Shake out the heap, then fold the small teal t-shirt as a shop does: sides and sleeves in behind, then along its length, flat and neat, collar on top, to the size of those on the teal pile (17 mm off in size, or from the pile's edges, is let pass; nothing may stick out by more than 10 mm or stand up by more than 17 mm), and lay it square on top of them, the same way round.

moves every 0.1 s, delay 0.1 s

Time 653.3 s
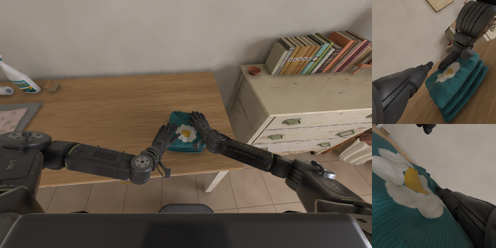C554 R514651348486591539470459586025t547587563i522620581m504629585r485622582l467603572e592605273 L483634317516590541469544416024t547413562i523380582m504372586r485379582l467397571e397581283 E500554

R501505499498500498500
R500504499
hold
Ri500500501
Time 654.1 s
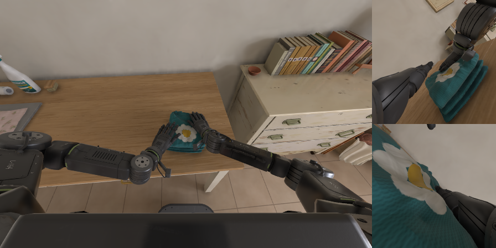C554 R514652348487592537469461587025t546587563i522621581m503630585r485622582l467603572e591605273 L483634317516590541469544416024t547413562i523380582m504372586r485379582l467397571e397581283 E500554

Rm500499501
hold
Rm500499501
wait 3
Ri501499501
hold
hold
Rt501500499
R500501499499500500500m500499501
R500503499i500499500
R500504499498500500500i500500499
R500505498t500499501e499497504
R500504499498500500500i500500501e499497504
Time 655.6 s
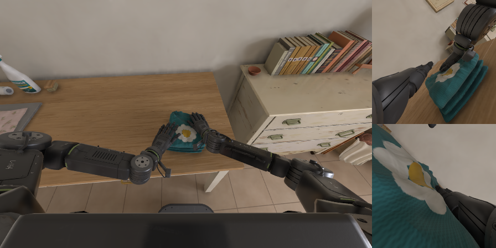C554 R514653348487592536469462587024t547588562i523620581m504628586r485622582l467603572e591605273 L483634317516590541469544416024t547413562i523380582m504372586r485379582l467397571e397581283 E500554

hold
Ri500499501m501500500
hold
hold
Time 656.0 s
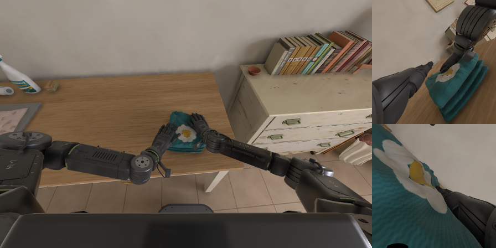C554 R514654347487593535469463588025t546587562i523620581m504629586r485622582l467603572e591604274 L483634317516590541469544416024t547413562i523380582m504372586r485379582l467397571e397581283 E500554

hold
Ri500500501m499500500
R500499499t500500501
R500494499
R500488499
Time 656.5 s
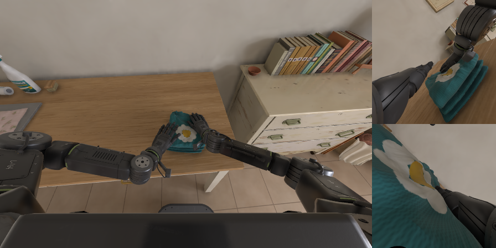C554 R514654347487593535469463588025t547587562i523621581m503629585r485622582l467603572e591604274 L483634317516590541469544416024t547413562i523380582m504372586r485379582l467397571e397581283 E500554

R501481499
R501476499
R501470499
R499467499i500500499
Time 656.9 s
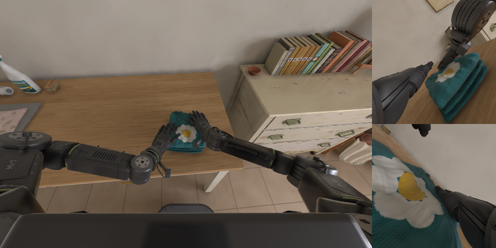C555 R515648347487593534469463588025t547587563i523620582m503629585r485622582l467603572e593603275 L483634317516590541469544416024t547413562i523380582m504372586r485379582l467397571e397581283 E500554

R499465499t500500499
R500468498e506486509
R500477496501500500500
R501486492502500500500
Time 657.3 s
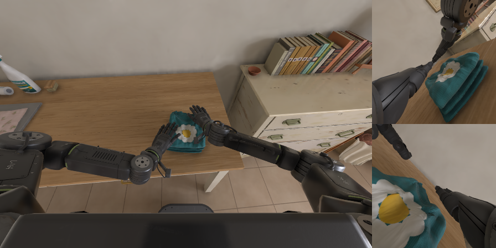C555 R514637347487593535469463588025t546587562i523620581m503629585r485622582l467603572e595599277 L483634317516590541469544416024t547413562i523380582m504372586r485379582l467397571e397581283 E500554

R502494484503500501500
R503496477503500501500
R503498469503500501500 L500499498
R504498464503500501500
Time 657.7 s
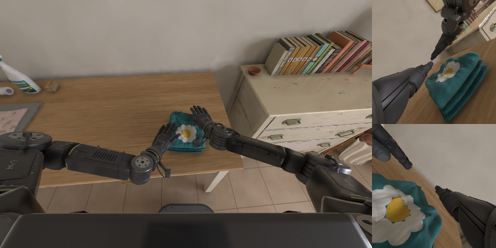C555 R515634342487592537469460586025t547587562i523620581m503629585r485622582l467603572e597599275 L483635317516590541469544416024t547413562i523380582m504372586r485379582l467397571e397581283 E500554

R504499460503500501500e513504479
R505499458503500500500
R505499459503500500500
R504499460
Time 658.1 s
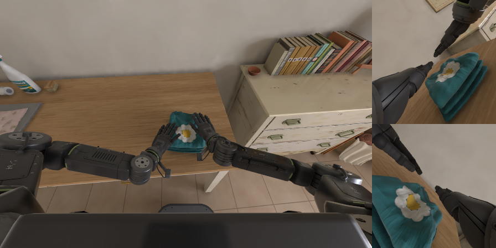C554 R516634331486590540470457585025t547587562i523620581m503629586r485622582l467603572e601600268 L483634317516590541469544416024t547413562i523380582m504372586r485379582l467397571e397581283 E500554

R503500464501500501500
R503500469501500501500
R502500480
hold
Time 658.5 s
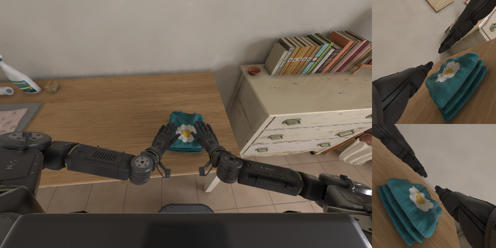C554 R518634318485589543470455584025t547587562i523620581m503629586r485622582l467603572e604601261 L483634317516590541469544416024t547413562i523380582m504372586r485379582l467397571e397581283 E500554

hold
hold
R505489500 L491494499
R510477500e512485506 L481488497
R517468501499498499500 L471481496500501500500e472475482
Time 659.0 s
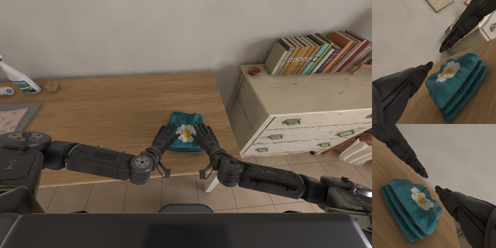C554 R518633317485589542470455584025t547587562i523620581m503629586r485622582l467603572e605601259 L483634317516590541469544416024t547413562i523380582m504372586r485379582l467397571e396581283 E500554

R520466502498496498500 L465479496500503500500
R524468506495491496500 L460477499501508500500
R527470510492486494500 L457477501501514500500
R529473515490482493500 L455477506501519499500
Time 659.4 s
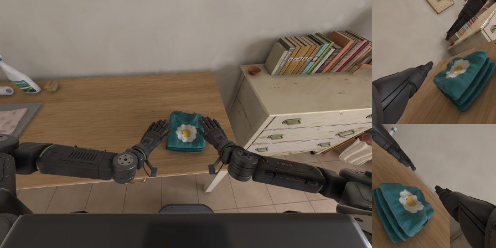C554 R524623318485591540466458584025t547587562i523620581m503629586r485622582l467603572e613591262 L472627317517590541466544417024t547413562i523380582m504372586r485379582l467397571e386571275 E500554

R530475519489481493500 L454478510501521499500
R530477525489482493500 L455480515501522499500
R528480528489483494500 L458482518501521498500
R525484529490484495500 L464485520501519498500
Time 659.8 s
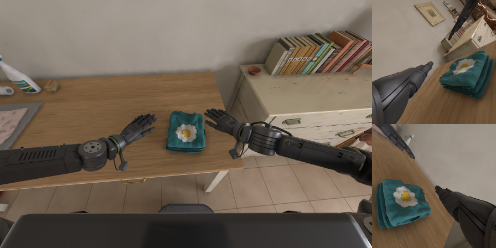C554 R534615323487596526445471579025t547587562i523620581m503629586r485622582l467603572e621573263 L457620320526589537448546428024t547413562i523380582m504372586r485379582l467397571e374559255 E500554

R521489527491486495500 L470488519501516499500
R519492525493488496500e499490508 L475492518501514499500e499505494
R516495523494489496500e495491514 L479495517500512500500e501509499
R512497518495492497500 L484497514500509500500
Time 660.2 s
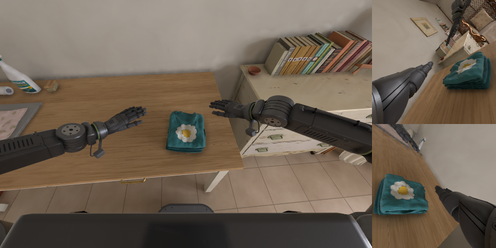C554 R542611333490599513431483571025t547587562i523620581m503629586r485622582l467603572e622565266 L447616327535588532435547440024t547413562i523380582m504372586r485379582l467397571e373556248 E500554

R507498511497495498500 L491497508500505500500
hold
L500498500
hold
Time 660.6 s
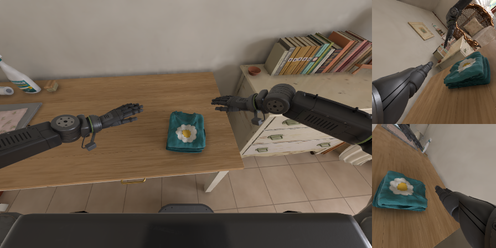C555 R545610337491599508426488566025t547587562i523620581m503629586r485622582l467603572e621564268 L443616330537588529431547445024t547413562i523380582m504372586r485379582l467397571e373559248 E500554

hold
hold
R500500499
hold
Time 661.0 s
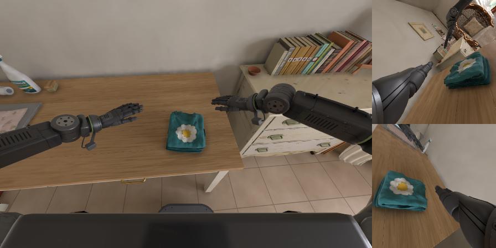C554 R545610337491599508426488566025t547587562i523620581m503629586r485622582l467603572e621564269 L442615330537588529431547446024t547413562i523380582m504372586r485379582l467397571e373559249 E500554

hold
hold
hold
hold
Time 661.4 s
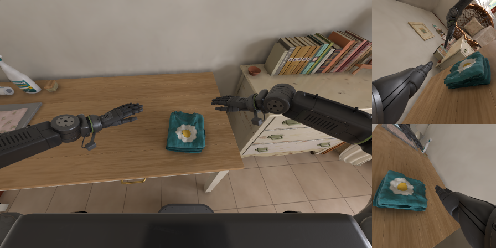C554 R545610337491599508426488566025t547587562i523620581m503629586r485622582l467603572e621564269 L443615330537588529431547445024t547413562i523380582m504372586r485379582l467397571e373559249 E500554

hold
hold
hold
hold
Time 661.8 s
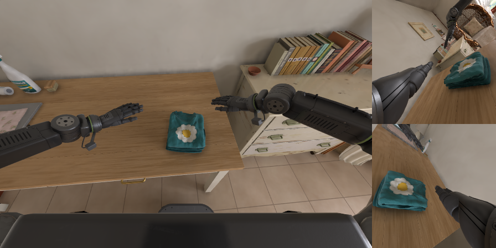C554 R545610337491599508426488566025t547587562i523620581m503629586r485622582l467603572e621564269 L442615330537588529431547445024t547413562i523380582m504372586r485379582l467397571e373559249 E500554

done
